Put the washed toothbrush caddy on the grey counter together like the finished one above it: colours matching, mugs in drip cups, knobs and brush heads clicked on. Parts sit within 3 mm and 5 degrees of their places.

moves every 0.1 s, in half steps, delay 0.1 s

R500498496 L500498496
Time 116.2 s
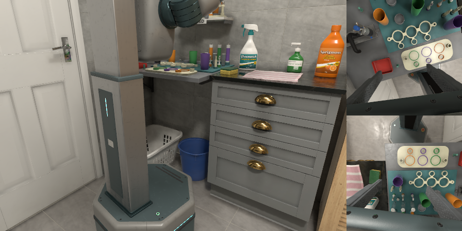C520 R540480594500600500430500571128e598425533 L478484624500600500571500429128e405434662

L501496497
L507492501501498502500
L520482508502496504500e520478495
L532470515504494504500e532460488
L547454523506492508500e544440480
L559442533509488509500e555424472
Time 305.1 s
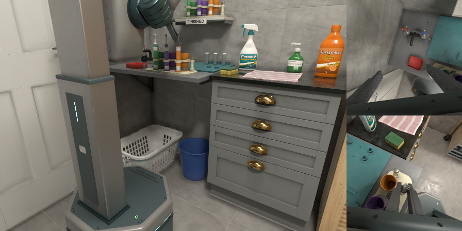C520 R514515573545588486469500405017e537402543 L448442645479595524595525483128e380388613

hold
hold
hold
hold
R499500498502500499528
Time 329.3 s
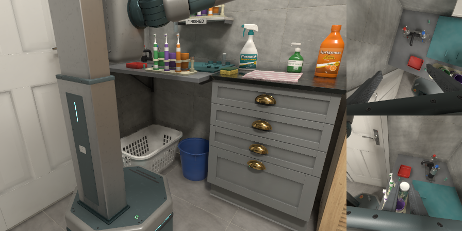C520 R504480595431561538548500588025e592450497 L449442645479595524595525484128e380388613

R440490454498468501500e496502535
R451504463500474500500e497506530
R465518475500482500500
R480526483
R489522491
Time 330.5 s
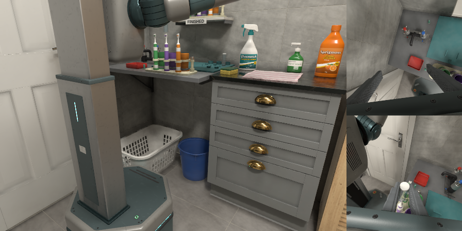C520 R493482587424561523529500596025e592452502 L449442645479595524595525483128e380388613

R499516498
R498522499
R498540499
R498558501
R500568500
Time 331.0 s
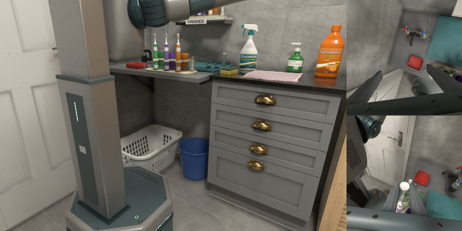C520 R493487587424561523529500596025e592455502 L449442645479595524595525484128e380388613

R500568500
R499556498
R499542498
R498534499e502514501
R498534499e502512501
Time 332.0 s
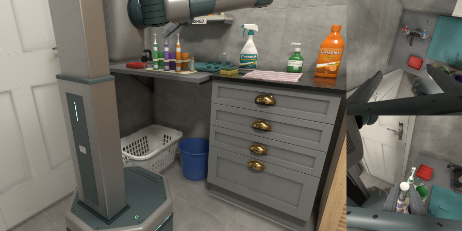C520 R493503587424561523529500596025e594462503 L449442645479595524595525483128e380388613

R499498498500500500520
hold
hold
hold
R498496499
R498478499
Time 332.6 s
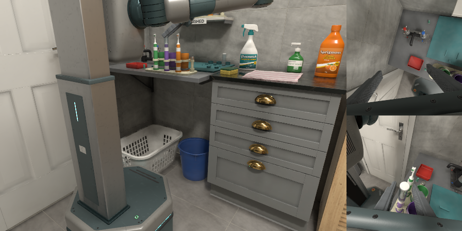C520 R493503587424561523529500596045e594462502 L449442645479595524595525483128e380388613

R498458499
R502438499500502500500
R509432501500506500500
R528442508500514500500
R549460516500526500500
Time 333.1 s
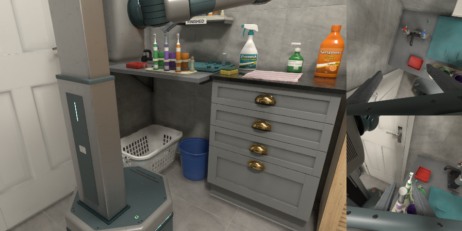C520 R494494587425561524531500595045e593458502 L449442645479595524595525484128e380388613

R573486526499536498500e505488442
R592508533499544498500e505490434
R602526538499548498500
R607536540499552498500
R609544542499552496500
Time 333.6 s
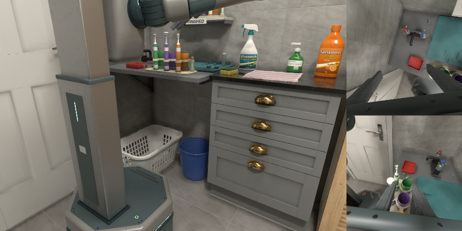C520 R512494594435562545557501582045e594456488 L449442645479595524595525483128e380388613

R609546542499552496500
R609548542499552496500
R610548539499554498500e497494470
R610548539499554498500
R612548539498554499500
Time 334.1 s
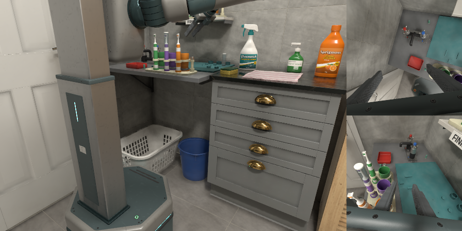C520 R532503602454563562580500560045e594456482 L449442645479595524595525484128e380388613

R612550537497552497500
R612550537497552497500
R612550537497552497500
R612550537498552499500e502504520
R612550539498554499500
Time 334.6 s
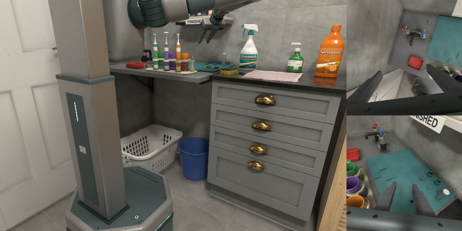C520 R557514610481565573597501525045e594456481 L449442645479595524595525483128e380388613

R612550539498554499500
R615552540499554498500
R614554544499552498500e505536551
R611556549499550498500e503538564
R602556554498546499500e501532571
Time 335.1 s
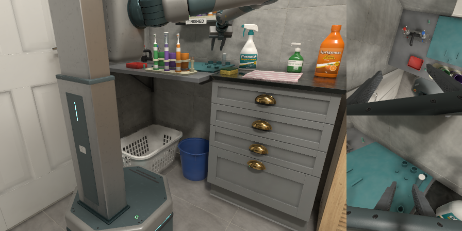C520 R577524618505566575600501493045e595460486 L449442645479595524595525484128e380388613

R579548553498534499500
R553538549500522500500
R527522534
hold
hold
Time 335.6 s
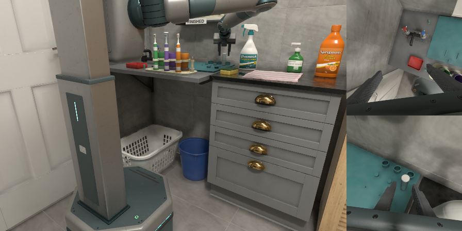C520 R590533627519567572597501474045e595465498 L449442645479595524595525483128e380388613

hold
hold
hold
R501508516499500498500
R506516534
R510524547
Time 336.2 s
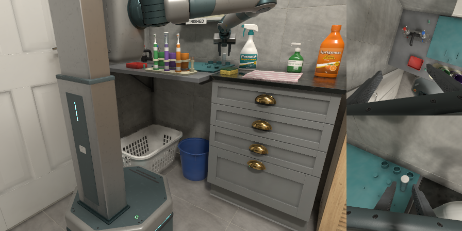C520 R591533628519567572597500474045e595466499 L449442645479595524595525484128e380388613

R511524549e490510557
R507516536
R503508518
R500502506500502500500
R498498501
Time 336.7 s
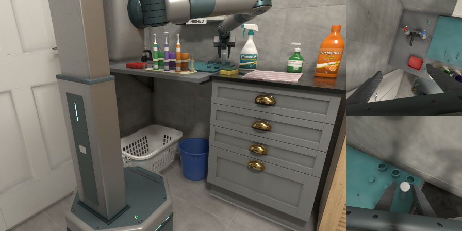C520 R593537636519567572597500474045e593467507 L449442645479595524595525483128e379388613

hold
hold
R498498499500500500477
hold
hold
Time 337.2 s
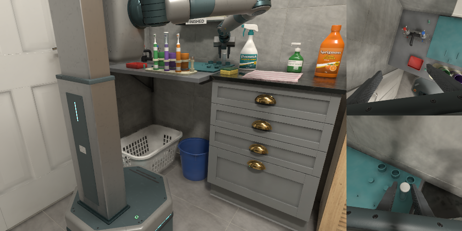C520 R593537637520567572596500473026e593467508 L449442645479595524595525483128e379388613

hold
R498494499
R498478499
R495458497500498500500
R483440491502494499500
R463430482502488499500e499460477
R440420468502478499500e500454460
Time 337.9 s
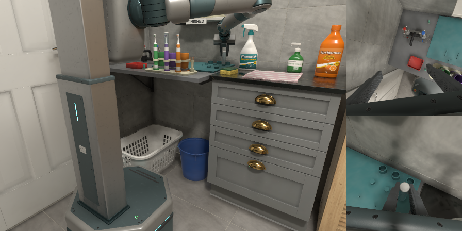C520 R591531636518567572597500475025e593464505 L449442645479595524595525483128e379388613

R421414453502466499500e500446446
R407416443502458499500e500450437
R401422436502452499500e499452429
R400428432500450500500
R400432432500448500500
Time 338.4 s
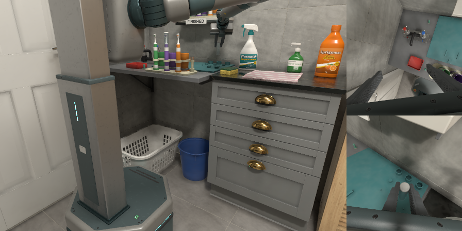C520 R576516626501566575600499499025e593454493 L449442644479595524595525484128e379388613

R402436432498448501500
R402438432498448501500
R401438430499446502500
R400438428499446502500
R400438428501446502500
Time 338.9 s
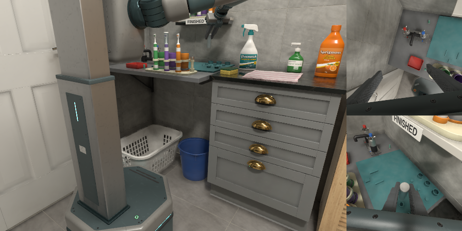C520 R559505614479566572596499529025e593452484 L449442645479595524595525484128e380388613

R402438427500446500500e500504479
R402440427500446500500
R404440427498448501500
R404440425498448501500
R404442425498448501500
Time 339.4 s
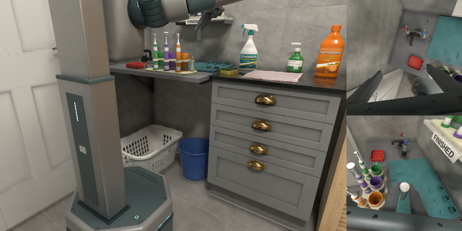C520 R541493600455566560580499561025e593453478 L449442645479595524595525484128e380389613

R405442422498446501500
R408446424500446500500e498488520
R408450424500446500500
R410456425498448501500
R418470431498454501500
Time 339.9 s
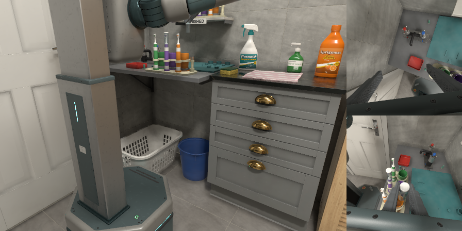C520 R521482584436567538551499586025e593451481 L449442645479595524595525484128e380389613

R431488440498460501500
R449510455500470500500
R466522471500480500500
R482524482
hold
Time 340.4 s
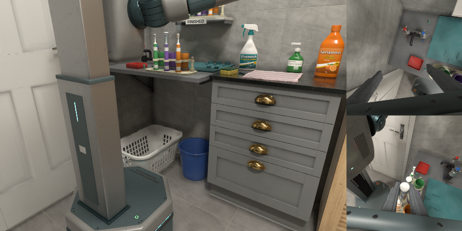C520 R510482574430567522530500595025e593453484 L449442645479595524595525483128e380389613

hold
R498500499
hold
hold
R496504499
R496508499e499496502
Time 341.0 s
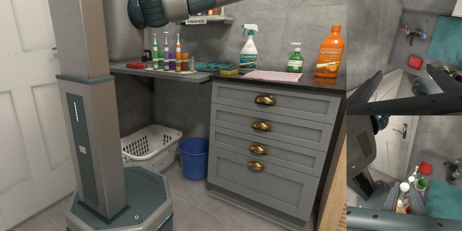C520 R510483574429567521529500596025e594453484 L449442645479595524595525484128e380389613

R496516499
R498522501
R498540501
R500558500
R500568500
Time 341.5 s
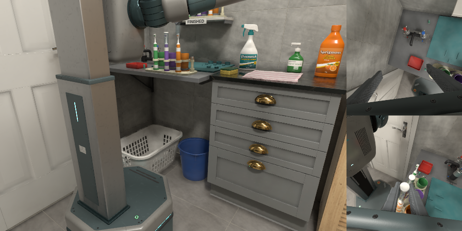C520 R510489574429567521529500596025e594455484 L449442645479595524595525483128e380388613

R500568500
R498556499
R498542499
R498534499
R498532501
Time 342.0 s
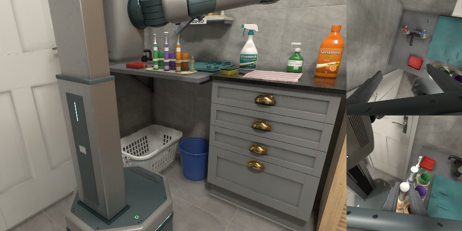C520 R510499574429567521529500596025e595460484 L449442645479595524595525483128e380388613

R498524499e501504502
R498514499e499500504
hold
hold
hold
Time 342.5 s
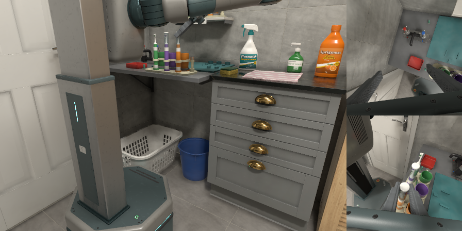C520 R510503574429567522529500596025e595461484 L449442645479595524595525483128e380388613

hold
R498500499500500500514
hold
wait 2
R498488499
R498472499
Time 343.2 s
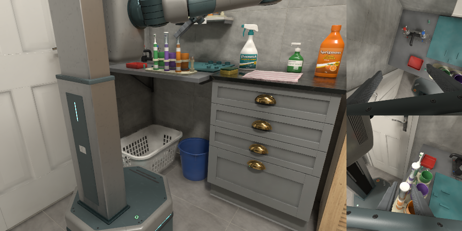C520 R510503574429567522529500596039e595461484 L449442645479595524595525484128e380388613

R500452500
R501432498
R515422493
R535420485
R561424475e495484462
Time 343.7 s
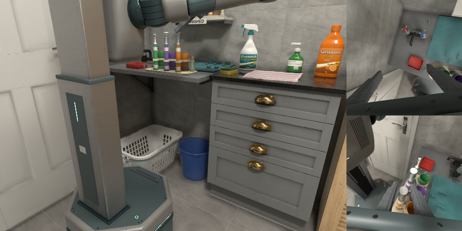C520 R511495574429567522529500596039e595458483 L449442645479595524595525484128e380388613

R586432465e495492449
R600442459e495498443
R602450456
R593460461
R574472469
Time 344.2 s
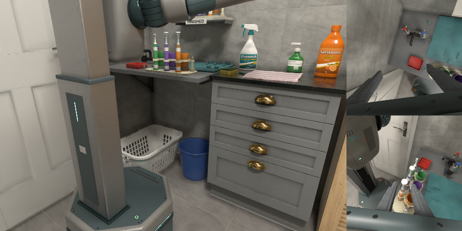C520 R527482568429567522529500596039e594456473 L449442644479595524595525483128e380389613

R550482478
R526490488
hold
hold
hold
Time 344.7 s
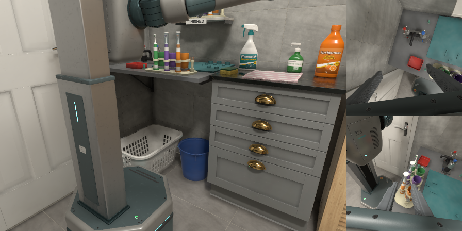C520 R537478564429567522529500596039e593458469 L449442645479595524595525484128e380389613

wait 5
R490506495492502502513
R486514488485504507500
R476528478474506512500
R472536469467510516500
R467546462460512521500
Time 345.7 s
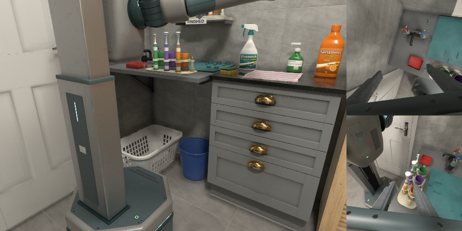C520 R536480562428567518530507595052e594458469 L449442645479595524595525484128e380388613

R464548459458514521500
R462550457456512522500e501518491
R461552455454512520500
R461552454452512521500
R461552454451512519500
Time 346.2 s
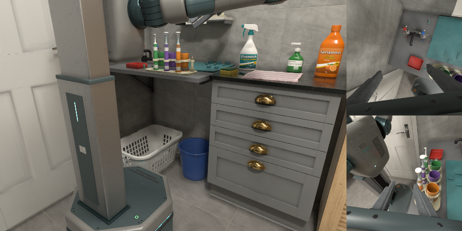C520 R530490555420559507535537586052e594462467 L449442644479595524595525484128e380389613

R458554452451512519500
R458556452453510519500
R455558449453510519500
R454562447453510517500
R453564443450510515500e500528487
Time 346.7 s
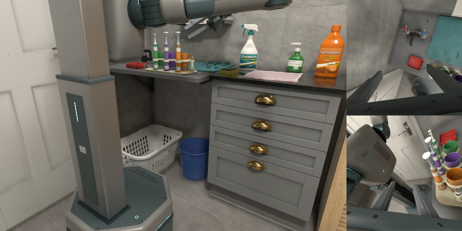C520 R522501546413548496534567566052e594468464 L449442645479595524595525484128e380389613

R450568440450510515500e499526490
R447572435450510513500
R443578430451510511500
R439586425450510509500
R435592419452510506500
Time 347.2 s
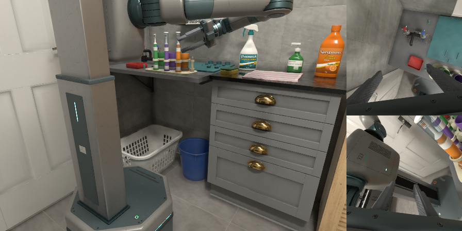C520 R512515534408536487529588536052e594474461 L449442645479595524595525483128e380388613

R432600416455510503500
R433596418460510500500
R450570438472506498500
R470538465485504498500
hold
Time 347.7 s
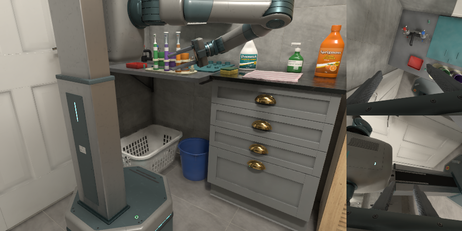C520 R500534518406529484528596507052e592482456 L449442644479595524595525484128e380388613

hold
R498500499
hold
hold
hold
R478534475493504496500e498506501
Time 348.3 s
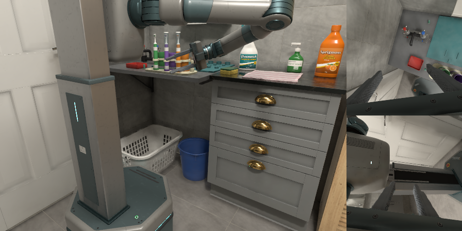C520 R499536516406529484529596504052e592483455 L449442644479595524595525484128e380388613

R458570452483506493500
R444600434480510489500e490538482
R438614429479512486500e490544476
R439622431484514482500e485552473
R441628439487516479500e486552475
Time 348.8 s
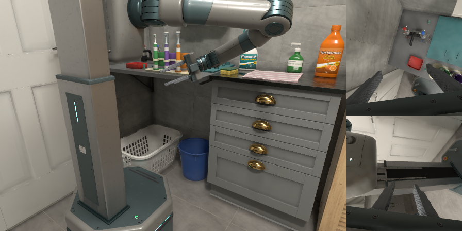C520 R490554506407533486535593491052e591489452 L449442644479595524595525484128e380388613

R446634447490518476500e484556476
R450638459494522473500
R456644472498524471500
R462648485501526470500e487564504
R471652502501526470500
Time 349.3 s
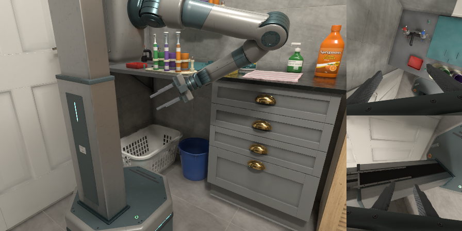C520 R481582498412548498548586481052e588501450 L449442644479595524595525484128e380388613

R480652517501528470500e484582524
R488650535502530472500e482588529
R494648548500532473500
R497644559499532475500
R496640570497532478500
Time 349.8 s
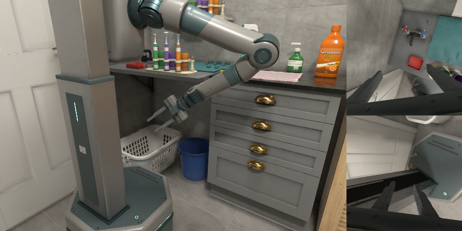C520 R478609503423562512557577472052e585514454 L449442645479595524595525484128e380389613

R491634578494534481500
R479628582488536483500
R461620583483538484500
R444610582477540486500e394636497
R423592578471542488500e384634502
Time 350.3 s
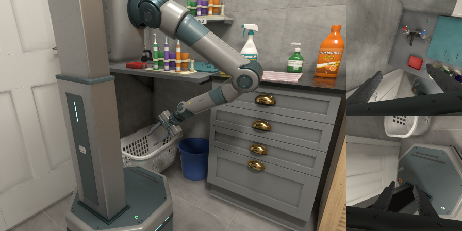C520 R474635518434571523557568454052e574537457 L449442645479595524595525483128e380389613

R407574572468540491500e376628513
R394556564465540494500e372620520
R387542556461538495500e369608530
R381530547460534498500e370598540
R377520542458532498500e370588548
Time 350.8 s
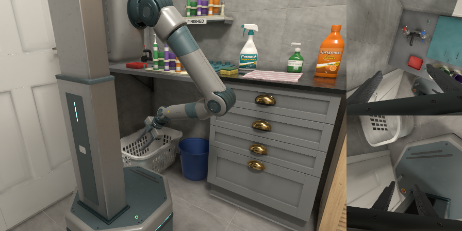C520 R454648531443579522544552427052e551562460 L449442645479595524595525483128e380389613

R375514536458530498500e370580554
R375508534456530499500e370570559
R373504531456528499500e377558571
R375500528456528499500e380548579
R376498526456526499500e379540577
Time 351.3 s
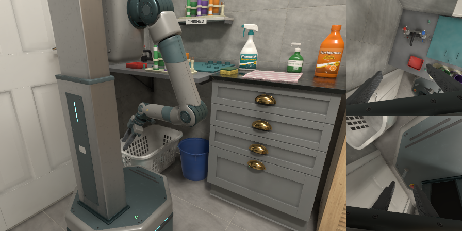C520 R430651539447584508527526407052e525578471 L449442645479595524595525483128e380389613

R384496523458524500500e381532570
R401496520466520500500e396522557
R425494515475516499500
R454496508485510498500
hold
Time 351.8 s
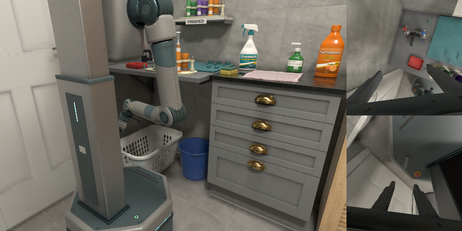C520 R409651543447585495512501401052e501584484 L448442645479595524595525483128e380388613

hold
R498498499
R498498499500500500500
hold
R500500500
R502506499e502508501 L499504496e501510504
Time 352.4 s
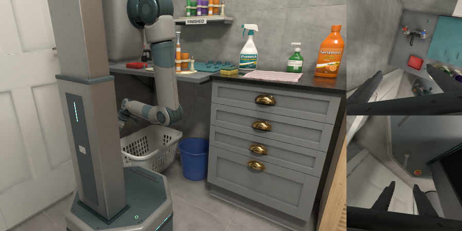C520 R408651543448585494511500401052e500584485 L448442645479595524595525483128e380388613

R502518499e502520501 L501516496e501522504
R501534498e502536501 L501532496e503538503
R499548498e501548502 L501548498e502550501
R499562498e499556502 L499562498e501558504
R500568500e498558501 L499568498e499562504
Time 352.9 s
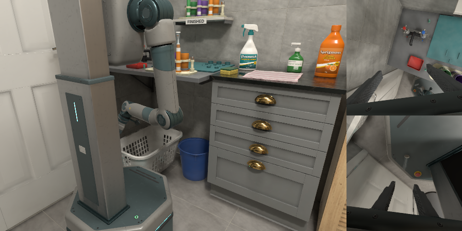C520 R408657543448585494511500401052e500591485 L448448645479595524595525483128e380395613

R500566500e498558501 L499566496e501560504
R500562500e500558500 L501560496e501558504
R499558498e500556500 L501556496e502558501
R499556498e500556500 L501554496e502558501
R499554498e500556500 L501554498e502558501
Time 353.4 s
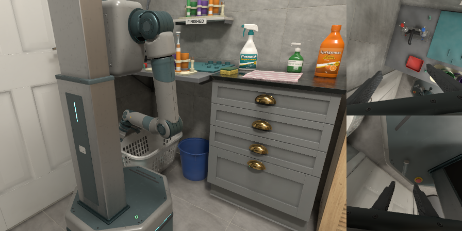C520 R408668543448585494511500401052e500600485 L448459645479595524595525484128e380405614

R501554498e500556500 L501552498e502558501
R502552499e502556501 L501552498e502556499
R502554499e502556501 L501552496e502556499
R500554500e501556502 L499552496e502556499
R499554498e500556500 L499552496e502556501
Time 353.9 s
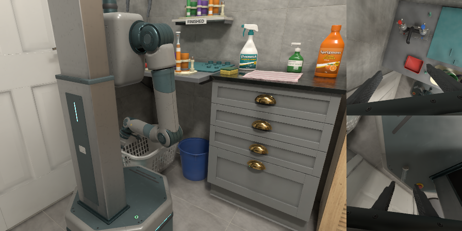C520 R408679543448585494511500401052e500611485 L448470645479595524595525483128e380416614

R499546498e500556500 L499546496e502556499
R499534498e502550499 L501534498e503548497
hold
R500508500
L501502496
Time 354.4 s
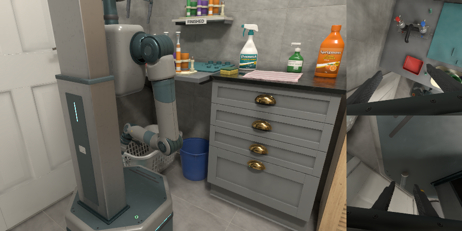C520 R408688543448585494511500401052e500621485 L448479645479595524595525483128e380426613

hold
hold
hold
hold
R493514498
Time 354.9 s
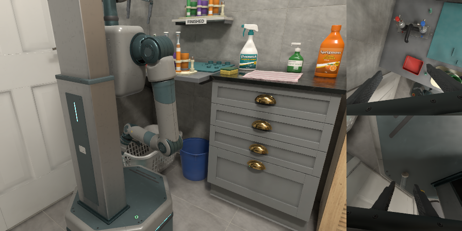C520 R408688543448585494511500401052e500622485 L448479645479595524595525483128e380426613

R487530498
R478548496
R474560496
R474558496
R475550495
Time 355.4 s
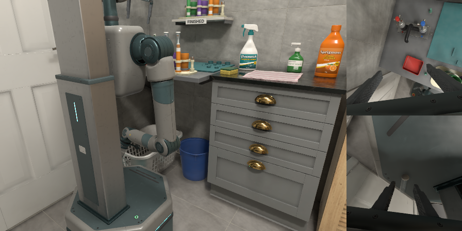C520 R405696543448585494511500401052e497622486 L448479645479595524595525483128e380426613

R478542496
R480536496
R482530497
R485522498
R491514499
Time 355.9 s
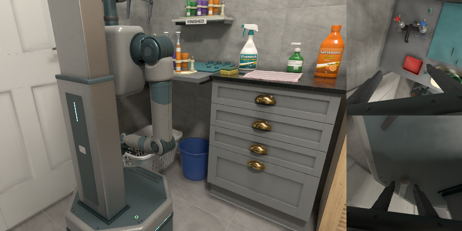C520 R400704542448585494511500401052e492622487 L448479645479595524595525483128e380426613

hold
hold
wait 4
R502500499501498502500
R504500499
hold
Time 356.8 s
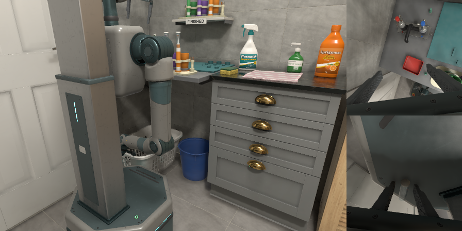C520 R399705542447585494512500401052e491622488 L448479645479595524595525483128e380426613

R502500499500500500500
hold
hold
hold
R499498498500500500470
hold
